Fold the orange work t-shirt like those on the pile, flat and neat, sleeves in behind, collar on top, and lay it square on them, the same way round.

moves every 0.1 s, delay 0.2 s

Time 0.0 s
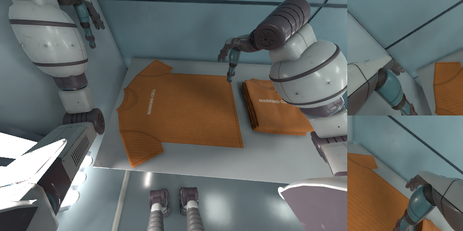C562 R562598364500600500494500600119t521486652i530630654m506630655e641601274 L418575387500600500506500400119t521514652i530370654m506370654e413613298 E496562

hold
E492498
E471494
E441487
E408480
E379473
E359469
E349466
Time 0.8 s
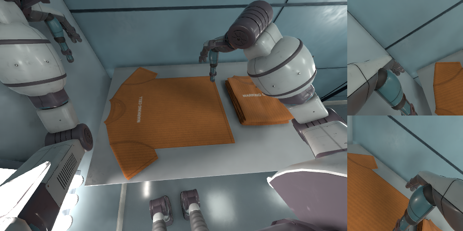C559 R526599374500600500468500595119t521486652i530630654m506630655e625602308 L380576359500600500532500405119t521514652i530370654m506370654e399614272 E481559

E350467
E361469
E383474
E413481
E448489
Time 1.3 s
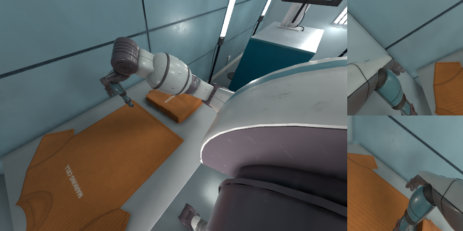C548 R412603343500600500408500540119t521486652i530630654m506630655e527606372 L326579225500600500592500461119t521514652i530370654m506370654e403617180 E433548

hold
hold
hold
hold
hold
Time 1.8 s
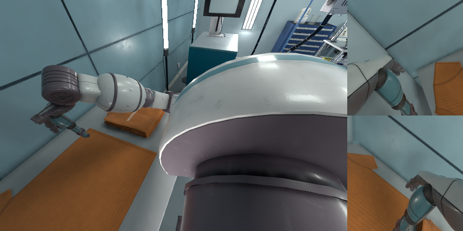C546 R393604324500600500403500522119t521486652i530630654m506630655e501607374 L330580193500600500597500478119t521514652i530370654m506370654e414618163 E423546

hold
E502500
E513500
E536501
E566502
E596503
E623504
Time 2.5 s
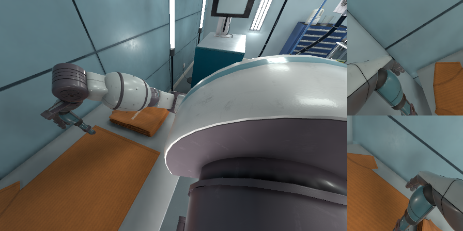C546 R405604337500600500406500534119t521486652i530630654m506630655e519607373 L326580214500600500594500466119t521514652i530370654m506370654e406618174 E430546

E644504
E658505
E664505
E662505
E652505
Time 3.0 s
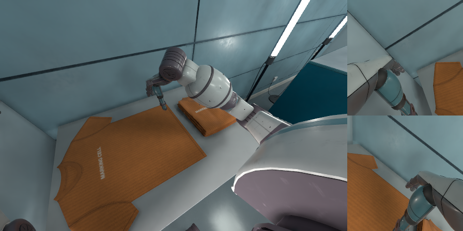C548 R505603374500600500455500589119t521486652i530630654m506630655e613606323 L363579338500600500545500411119t521514652i530370654m506370654e394618254 E473547

E634504
E610503
E580502
E547501
hold
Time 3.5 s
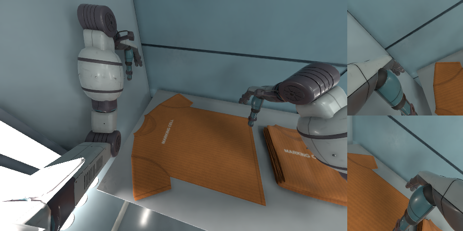C549 R597603338500600500523500597119t521486652i530630654m506630655e647606230 L465579402500600500478500403119t521514652i530370654m506370654e435617317 E513549

hold
hold
hold
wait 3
B499498499
B496494498
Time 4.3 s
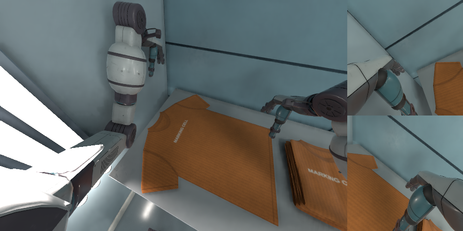C549 R605603330500600500530500595119t521486652i530630654m506630655e646606219 L479579404500600500470500405119t521514652i530370654m506370654e442617322 E517549

B494490498
B491486497
B489482495
B486478494
B484475493
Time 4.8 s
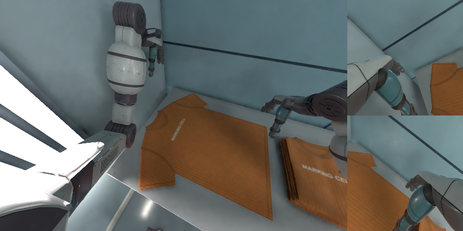C549 R605603330501600500530500595119t521486652i530630654m506630655e646606220 L479579404500600500470500405119t521514652i530370654m506370654e441617323 E517549

B482472492
B481469492
B479467491
B478465491
B477463490
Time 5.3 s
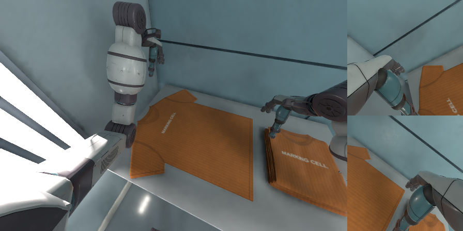C549 R605603330500600500530500595119t521486652i530630654m506630655e645606221 L479579404500600500470500405119t521514652i530370654m506370654e440617324 E517549

B477462490
B476462489
B476462489
B476462490
B476463490
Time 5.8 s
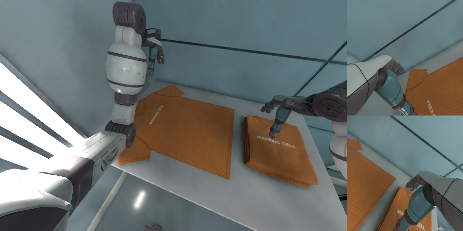C549 R605603330500600500530500595119t521486652i530630654m506630655e646606219 L479579404500600500470500405119t521514652i530370654m506370654e442617322 E517549

B477464490
B479466491
B480468492
B481470492
B483473492
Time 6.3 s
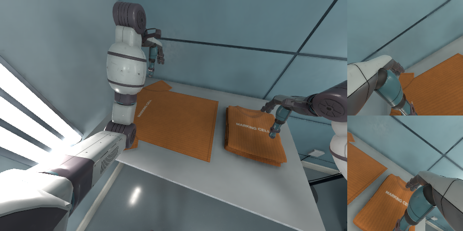C549 R605603330500600500530500595119t521486652i530630654m506630655e646606219 L479579404500600500470500405119t521514652i530370654m506370654e442617323 E517549

B485476493
B488480495
B490484496
B492488497
B495492498
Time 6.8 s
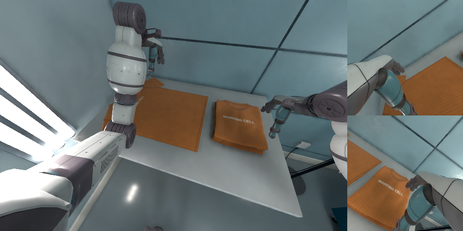C549 R605603330500600500530500595119t521486652i530630654m506630655e646606219 L479579404500600500470500405119t521514652i530370654m506370654e442617323 E517549

B497495499
hold
hold
hold
hold
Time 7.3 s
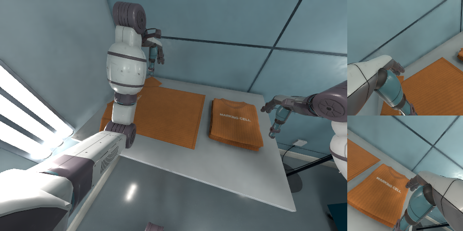C549 R605603330500600500530500595119t521486652i530630654m506630655e646606219 L479579404500600500470500405119t521514652i530370654m506370654e442617322 E517549

hold
R500500500 L500500500
R496500505m500499500 L496501503
R492500510t500501501i500499501m500498500 L490502506t500499500i500501500m500502500
R487500517t500504501i500497501 L484504511t500496501i500503501
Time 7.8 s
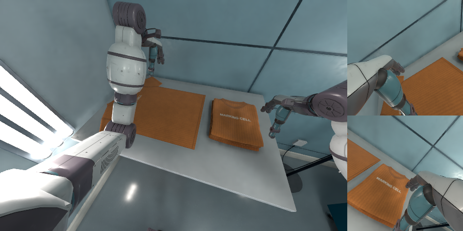C549 R604603332500600500530500595119t521486652i530630654m506630654e646606220 L477579405500600500470500405119t521514652i530370654m506370654e441617323 E517549

R483500522t500502500i500499500 L480506514t500499500i500501500m500501500
R478501528t500505501i500498500m500499500 L475508518t500497501i500503501m500501500
R476502533t500511503i500495501m500496500 L471509520t500497501m500502500
R472504537t500502501i500503499m500499500 L467512523i500504500m500505500
R470505540t500501500i500503498m500496500 L464515525t500492502i500504501m500502500
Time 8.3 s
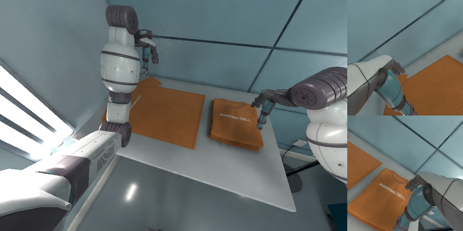C549 R595603344500600500530500595111t521492653i530621656m506627654e639609236 L467582412500600499470499405117t522510653i530374655m506372654e435616323 E517549

R470506541501499500500t500498499i500504498m500495500 L464517526501499500500t500499500i500500499m500501500
R471506540t500502499i500502498 L466518525t500497500i500502500m500503500
R473508538t500503499i500504498m500495500 L467519524i500503500m500505500
R474509537t500503500i500503498m500495500 L468520523t500498499i500505500m500505500
R475510536t500502500m500499500 L470522523t500497499i500504500m500505500
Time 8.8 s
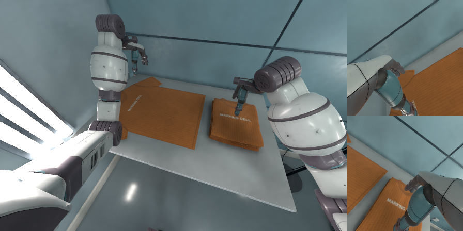C549 R579607365500600499529501596103t522496653i529618657m506621654e625611258 L448591426500600499471499404106t522505654i530378655m506377654e425615322 E517549

R477511536t500511501i500501499m500496500e479498525 L471523523t500497500i500504500m500505500
R478512535t500501500i501510497m500499500e480497523 L472524522t500495500i500504500m500505500
R479513533t500502500i501508497m500495500 L473525522t499494500i500504500m500505500
R480514532t500501499i501504497m500495500 L475526521i500504500m500505500
R481515532i500498498m500495500 L477526521t500496500i500504500m500505500
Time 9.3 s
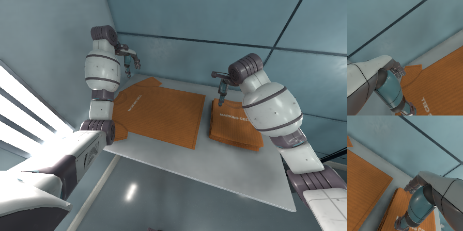C549 R566613384500600499529501596096t522501654i530619657m506616654e612610272 L432604438500600499471499404093t522498653i530386655m506385654e419613322 E517549

R482515532t500504500i500496498m500495500 L478526521t500495500i500504500m500505500e497498501
R483516531t500505500i500495499m500495500 L479527520i500504500m500505500
R485518529t500505500i500493500m500495500 L480528519t500496500i500504500m500504500
R486518529t500504500i500491500m500495500 L481529519t500496500i500504500m500504500
R487523528t500504500i500495500 L483532519t500499500i501500500m500501500
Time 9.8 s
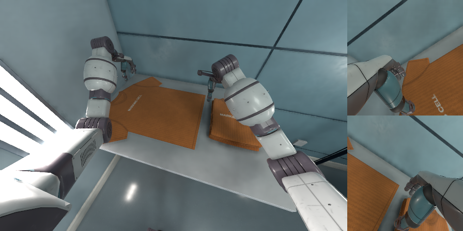C549 R556622403500600499529501596081t522508653i530611655m506607654e600609282 L419620450501600499471499404079t521492653i530392655m506393654e416610323 E517549

R488528526t499504500i500496500m500497500 L484534518t500491500i500505500m500503500
R490532523t500503500e485502507 L487534516t500499500i500501500m500501500
R492531520t500511500i500492500m500496500e487502505 L489531514t500498500i500504500m500503500
R495528516t500501500i500499500m500499500e489503503 L492527511t500494500i500504500m500504500
R496524512t499500500i500498500m500499500 L494522509t500499500i500501500m500501500
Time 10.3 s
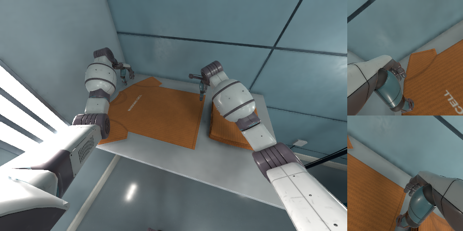C549 R550635414500600499529501596070t522514653i530605655m506604654e590609288 L412636458501600499471499404071t521487653i530395655m506395654e415606325 E517549

R498519508t500496500 L496517506t500498500i500501500m500501500
R499513506i500499500 L497511504t500503500
R500507503i500499500 L498506502
hold
hold
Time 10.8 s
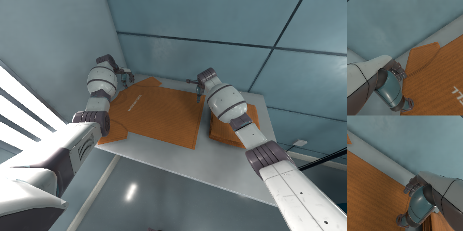C549 R549644419500600500529500596069t521514653i530603655m506603654e586610289 L410644461500600500471500404067t521486653i530398655m506398654e415605327 E517549

hold
R500502499 L501503500
R500505499 L501505500
R500508499 L502508499
R500509500 L502509498
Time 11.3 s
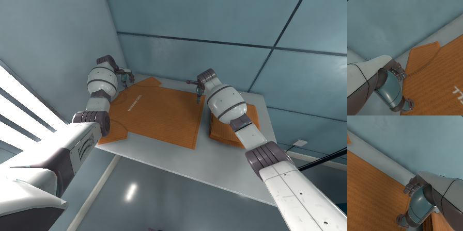C549 R549645419500600500529500596069t522513653i530603655m506603654e586610289 L410645461500600500471500404068t521486653i530398655m506398654e415605327 E517549

R500510499 L502510498
R500509499 L502509499500500501500
R500508499 L502508499
R500506500 L502506499
L501504499
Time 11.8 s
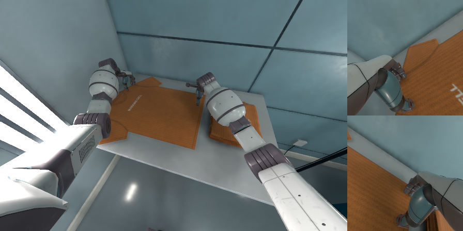C549 R549650418500600500529500596069t522513653i530603655m506603654e586612288 L411650460499600500471500404068t521486653i530398655m506398654e416607325 E517549

R500501500
R500500500500499501500
hold
R500500500500500500500
hold
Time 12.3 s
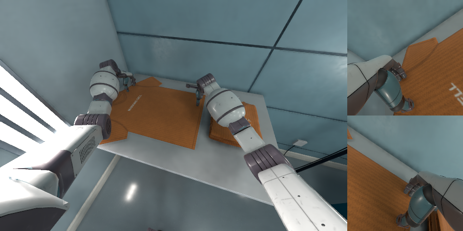C549 R549651418499600500528500596069t522513653i530603655m506603654e586612287 L411651460499600500471500404068t521486653i530398655m506398654e416608325 E517549

hold
R500501500 L500501500
R500503500 L500503500
R500504500 L500504500
R500504500 L500504500
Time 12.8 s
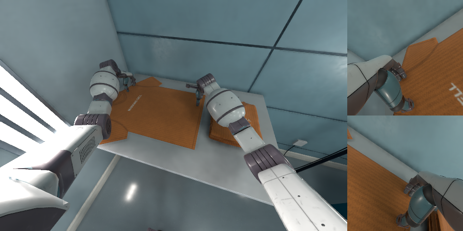C549 R549651418500600500529500596069t522513653i530603655m506603654e585613287 L411651460499600500471500404068t521486653i530398655m506398654e416608325 E517549

R500503500 L500503500
R500503499 L500503500
R500503499 L500503500
R500503500 L500503500
R500504500 L500504500
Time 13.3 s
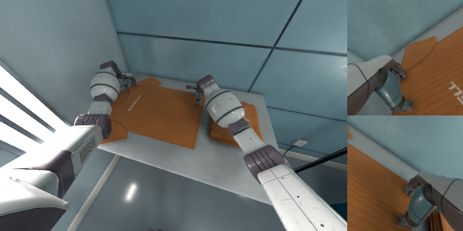C549 R549653418500600500529500596069t522513653i530603655m506603654e585613287 L411653460499600500471500404068t521486653i530398655m506398654e416608325 E517549

R500504500
R500504500 Lm499500500
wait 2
Rt500503500i500497500m500497500 L500504500
Rt500511500i500493500 Lt501490500i500506500m500503500
Rt501523498i500486499m500493499 L500505501t501480498i500513499m500507499
Rt502530495i500482497m500490498 Lt502472496i500518498m501510499
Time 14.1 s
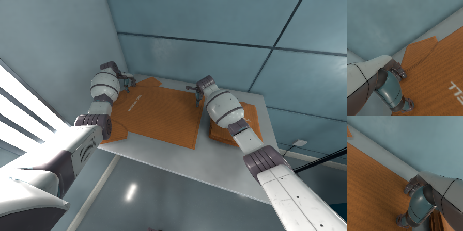C549 R548653419500600501529500596067t522514653i530602655m506602654e585613287 L411653460500600501471500404068t521486653i530398655m505398654e416608325 E517549

Rt502526494i500483497m500488498 Lt502471494i500520497m501512498
R501504501t501512497m500490499 L500504500t501483496i500513498m500510499
Rt499499501i500497501m500494501 Lt500497500i500506500m500507500
R500503500t499493503i500501501 Lt499506503i500500501
Rt498493503 L500504500t499508503i500498501m500502501
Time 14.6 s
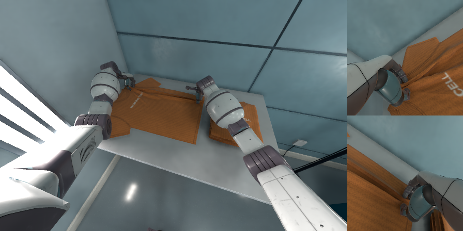C549 R549654418500600500529500596019t524544649i530581652m506587652e585614287 L411653460500600500471500404017t523454648i530420652m506413652e416608325 E517549

R500504500t499495502i500501501m500499501 Lt499506502m500502501
Rt499496501i500502501 Lt499505501i500498501
R500505500t499496501 L500511497t499504501
Ri500501501m500499501 Li500499501
Lt500504502
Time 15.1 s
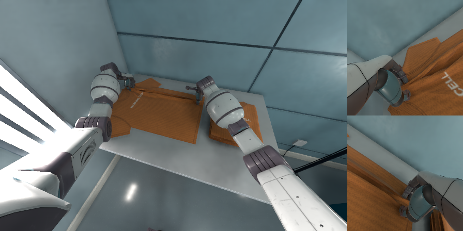C549 R549653419500600501529499596026t522537652i530582654m506585654e585614287 L411653461499600503471502404024t522461651i530418654m506416654e416609325 E517549

Rt500496501i500503501m500501501 Lt500505502i500497501m500499501
Rt500492501i500507501m500505501 Lt500509501i500493501m500495501
R500505501t500487501i500511501m500510501 L500505500t500514501i500489501m500490501
Rt500487501i500512501m500511501 Lt500515500i500489500m500489500
R501505501t500488500i500510500m499510500 Lt500513501i500490500m500491500
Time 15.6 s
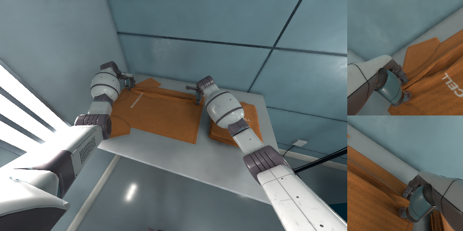C549 R548653419500600501529499596036t522531653i530586654m506587654e585614287 L411653461500600500471500404035t521468653i530413655m506412654e416608326 E517549

Rt500491500i500508500m499507500 L500505501t500510500i500492500m499494500
Ri500506500 Lt500508500m499496500
R500504500t500496500m500503500 Lt500506500
Rt500503500i500497500m500497500 Lt500498500i500503500m500503500
Rt500513499i500493499 Lt501487499i500506499
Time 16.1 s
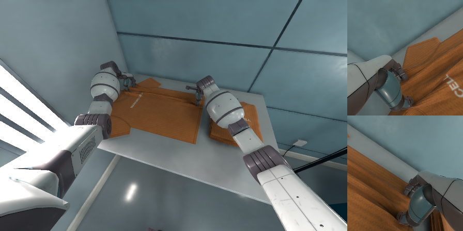C549 R549653419500600501529499596057t522519653i530597655m505597654e585614287 L411653461499600500471500404058t521481653i530403654m505403654e416608326 E517549

Rt501527496i500484498m501492499 Lt502473496i500515498m501508499
R500505501t503537490i500477495m501489497 Lt503462491i500522496m501511497
Rt503532490i500479495m501488497 Lt503467490i500521495m500512497
Rt502516495i500487497m500491498 L500504500t502483495i500513497m500510498
Rt500500502i500496500m500495501 Lt500498501i500505500m500506501
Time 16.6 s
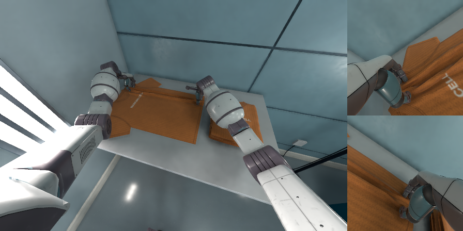C549 R548654419500600500529500596013t523549647i530578651m506586652e585614287 L411653460499600500471500404014t523452648i530421652m506413652e416608325 E517549

R500503499t499494504i500499501m500499502 L500503500t499505503i500501501m500502501
Rt499491504i500501501 L500504500t499508504i500499502m500500502
R501504500t499492504i500502502m500500502 Lt499508503m500500501
Rt499493503i500503502 Lt499507503i500498501
Rt499494502 L500506500t499505502i500498501m500500501
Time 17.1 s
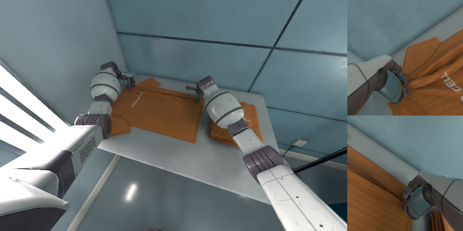C549 R548654419500600501529499596011t523546650i530576652m506580653e585614287 L411653461500600501471500404011t523453650i530424653m506420653e416608325 E517549

R500506500t499495501i500504501m499501501 L500506500t499505502i500497501
Rt499491501i500506501m499504501 Lt500508502i500494502m500496501
R500506501t499487502i500510501m500507501 L500506500t500513502i500490502m500493501
R501505501t500487502i500510501m500508501 Lt500514501i500490501m500492501
Rt500488501i500509501m500507501 L500506501t500513501i500490501m500494501
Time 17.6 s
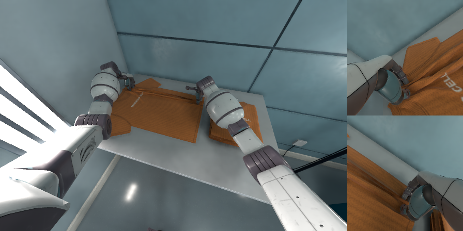C549 R548654419500600501529499596020t521540652i530579654m506581654e585614287 L411653461500600501471501404018t522459652i530422654m506419654e416608326 E517549

Rt500490501i500506501m500505501 Lt500510500i500492500m500496500
Rt500491501 L500505500t500508500i500494500m500497500
R500505500 Li501495500
Rt500501500i500498500m500498500 Lt500501501i500499501
Rt501511498i500494499m500497499 Lt501487499i500506500m500503500
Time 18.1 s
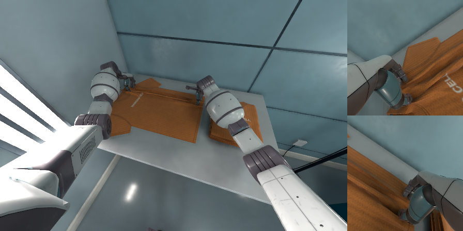C549 R549653419500600501529500596041t521527653i530589655m506588654e585614287 L411653461500600500471500404042t521474653i530411654m506411654e416608325 E517549

Rt502522495i500487497m500494498 Lt502473494i500515497m500508498
Rt503530491i500482495m500491497 Lt503462488i500523493m500512496
Rt503529490i500481494m500490497 Lt503470489i500520494m500512497
Rt502520493m500492498 L500503500t502484495
Rt501509498i500492498m500496500 L500503500t501491497i499509498
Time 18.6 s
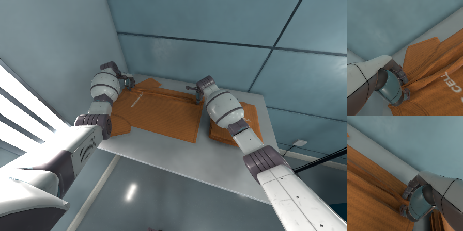C549 R549654418500600500529500596007t523550648i530574651m506580652e585614287 L411654460500600500471500404005t523448647i530425651m506421651e416608325 E517549

R500503500t500504500i500494499m500498501 Lt500495499i499507499m500503500
Rt499499501i500496500m500500501 L500504500t499500501i500504500m500501501
R500505501t499496503i500498501m500500502 L500505500t499503502i500502500
Rt499494503i500500501 Lt499504502i500500501m500500501
R500505500t499494502i500501501m500501501 Lt499505502i500499501m500500501
R500505500t499495502i500502501m500502501 Lm500499501
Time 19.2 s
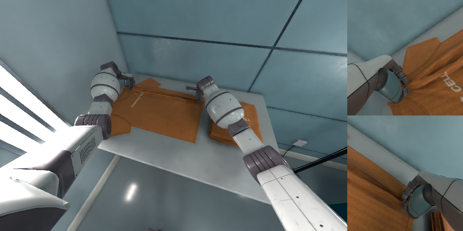C549 R549654419500600501529499596003t523550650i530573653m506575653e585614287 L411654461500600501471500404005t523451650i530426652m506424652e416608325 E517549

Rt499493502i500504501m500503501 Lt499507502i500497501m500498501
Rt499490502i500506501m500504501 Lt499510502i500495501m500496501
Rt500490501i500506501m500504501 Lt499510502i500494502
Rt500490501i500506501m500504501 Lt500510502i500494502m500496502
R500505501t500491501i500505501m500503501 L500506501t500509501i500495501m500496501
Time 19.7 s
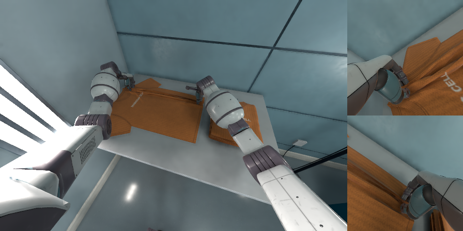C549 R548653419500600501529499596014t521543652i530577653m506578654e585614287 L411653461500600501471500404014t522458652i530424653m506422653e416608325 E517549

Rt500498501i500500501m500499501 L500506501t500501501i500498501m500499501
Rt501507499i500497500m500498500 Lt500494499i500502499m500501499
R500505500t502520495i500489497m500494498 L500505500t501486497i500507498m500504499
Rt503531489i500482493m500491496 Lt502480494i500512496m500506498
Rt503529488i499482493m500490496 Lt503474490i500516494m500508497
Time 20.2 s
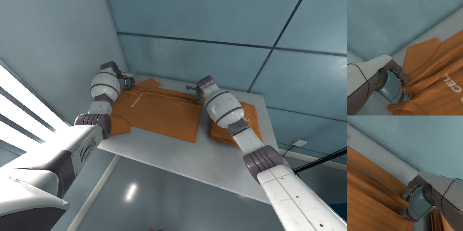C549 R548653419500600501529500596018t522540652i530578654m506578654e585614287 L411653461500600500471500404019t521461653i529422654m506421654e416608326 E517549

Rt503521491 L500504500t503475489i500516494m500508497
Rt503521491i499484494m500494498 Lt503476489i500516494m500507497
R501504500t503522490i500483494m501494498 L500504500i499517494m501507498
Rt503522490i500482493m501493498 Lt503476489m501508497
Rt503521491i500482494 L500505500t503475489i499518493
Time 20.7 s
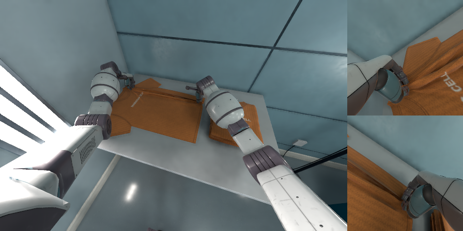C549 R548654419500600501529500596000t522553649i529572653m506571652e585614287 L411653461500600500471500404001t522449650i530428652m506427652e416608325 E517549

Rt503523490i500481493m500493498 Li500519493m500508497
Rt503524489i500480492m500492497 Lt504474488
R500506500t503525488i500480492m500492497 Li500520492m500509497
Rt503526488m500492497 Lt504473488
R500505500
Ri498479492m501492497 Lt503472488i499520492
Rt503526488 Lm501509496
R500505501t503527487i499478491 Li499521492
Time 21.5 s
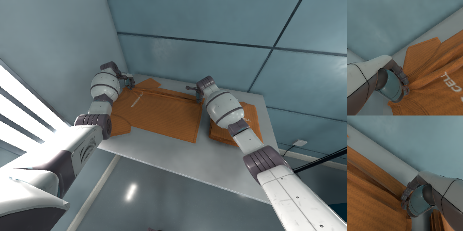C549 R548653419500600501529499596000t523553650i530571653m506568652e585614287 L411653461500600501471501404001t522449651i530428653m506428653e416608325 E517549

Rm500492497 Lt504472487
Rt504528487 Li500522491m500510496
Lt504471486
Ri498478490m501492496
Rt503529486
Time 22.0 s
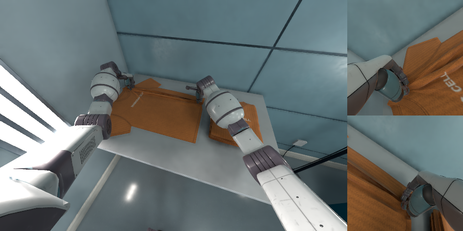C549 R549653419500600501529499596000t523553651i531571654m506567652e585614287 L411653461500600501471501404000t523449651i531429654m506429653e416608326 E517549

hold
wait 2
R501502499 L500503499
R501499499 L500500498
R500494498 L500494497499500500500i497522491
R500489497 L499489497
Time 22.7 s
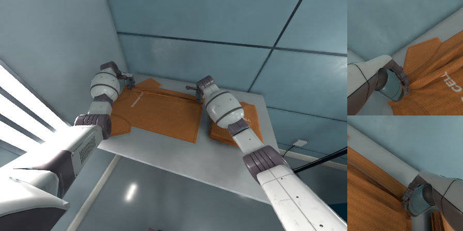C549 R548653418500600500529500596000t522553651i527571654m506567652e585614287 L411653460500600500471500404000t523449651i532429654m506429653e416608325 E517549

R499484495499500500500 L498483495t503470486m500510496
R499481493 L497480493
R498478492 L496479492i501523490
R497477491 L496478491t504469486
R497476490 L496477489i499523490m501510495
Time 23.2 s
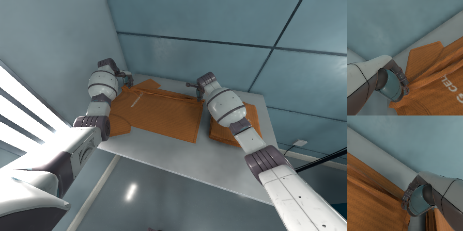C549 R548645415500600500529500596000t522553651i527571654m506567652e587613287 L410645457500600500471500404000t522450651i529429654m505430653e414609323 E517549

R497477488 L496476488
R497477487e507494500 L496477488
R497477487e507494501 L496477488
R497476488e506495501 L496477487i500524490m501509496
R496478487 L496478486
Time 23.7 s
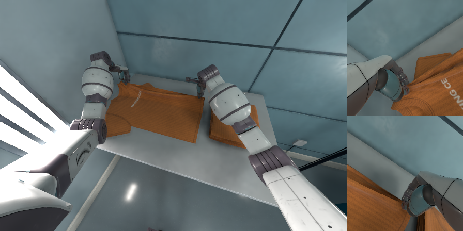C549 R546632409500600500529500596000t522553651i527571654m506567652e591611286 L408632451500600500471500404000t521449651i529429654m505431653e410611320 E517549

R496477486 L495477486
R496478484 L494478485t503469485m501509496
R496478484499500499500 L495479484i492521490
R495478484 L495478483
R495479483 L495478483i493522490
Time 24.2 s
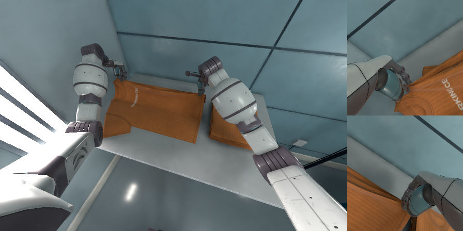C549 R544619401500600500529500596000t522553651i527571654m506567652e593610286 L406620443500600500471500404000t523448651i536430654m506432652e406613317 E517549

R495480482 L494479483
R495479482 L494480482t505470486i499524490
R494479481 L494479481
R493480480e504496502 L494480480e495501497
R493481479e504496501 L494480479t504469485i491520491m501510496
